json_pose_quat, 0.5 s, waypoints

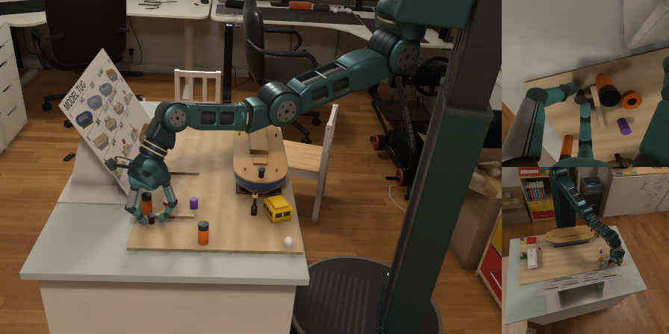R 553 455 28, 0 0 -100, -44 -90 0, 91, tips 0 -24 152, 98 57 134, -21 12 152. Base. Camera 105 1292 716, 21 -84 -51, -96 -28 6
{"arm": {"position": [0.553, 0.455, 0.028], "rotation": [0.001, -0.974, 0.225, 0.002], "gripper": 0.091, "thumb": [0.000, -0.024, 0.152], "index": [0.098, 0.057, 0.134], "middle": [-0.021, 0.012, 0.152]}, "base": [0.000, 0.000, 0.000]}

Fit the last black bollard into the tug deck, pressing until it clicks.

{"arm": {"position": [0.553, 0.455, 0.027], "rotation": [0.000, -0.975, 0.220, -0.002], "gripper": 0.086, "thumb": [0.000, -0.020, 0.153], "index": [0.099, 0.057, 0.134], "middle": [-0.018, 0.010, 0.152]}}
